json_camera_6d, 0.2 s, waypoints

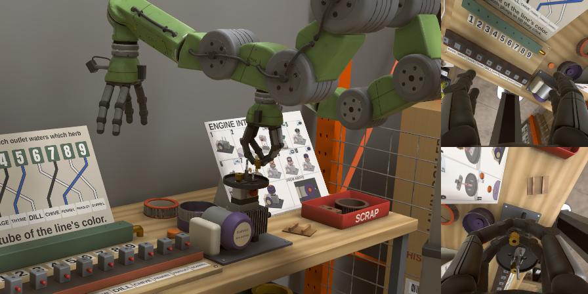R 109 31 1928, -6 97 22, 88 15 -45, 0, tips 18 -7 143, 18 5 142, -18 14 146, -18 -16 146. L -217 -52 1642, -5 98 21, 30 -18 94, 126, tips 18 74 147, 18 -74 147, -18 -74 147, -18 74 147. Base. Camera 635, 5 -98 -21
{"right": {"position": [0.109, 0.031, 1.928], "rotation": [0.474, -0.164, 0.865, 0.879, 0.150, -0.453], "gripper": 0.000, "thumb": [0.018, -0.007, 0.143], "index": [0.018, 0.005, 0.142], "middle": [-0.018, 0.014, 0.146], "ring": [-0.018, -0.016, 0.146]}, "left": {"position": [-0.217, -0.052, 1.642], "rotation": [-0.951, -0.114, 0.287, 0.304, -0.182, 0.935], "gripper": 0.126, "thumb": [0.018, 0.074, 0.147], "index": [0.018, -0.074, 0.147], "middle": [-0.018, -0.074, 0.147], "ring": [-0.018, 0.074, 0.147]}, "base": [0.000, 0.000, 0.000]}

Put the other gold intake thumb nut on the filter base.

{"right": {"position": [0.093, 0.029, 1.893], "rotation": [0.084, -0.207, 0.975, 0.995, 0.073, -0.070], "gripper": 0.005, "thumb": [0.018, -0.013, 0.145], "index": [0.018, 0.013, 0.145], "middle": [-0.018, 0.010, 0.145], "ring": [-0.018, -0.012, 0.145]}, "left": {"position": [-0.217, -0.052, 1.641], "rotation": [-0.951, -0.114, 0.287, 0.304, -0.183, 0.935], "gripper": 0.126, "thumb": [0.018, 0.074, 0.147], "index": [0.018, -0.074, 0.147], "middle": [-0.018, -0.074, 0.147], "ring": [-0.018, 0.074, 0.147]}, "base": [0.000, 0.000, 0.000]}
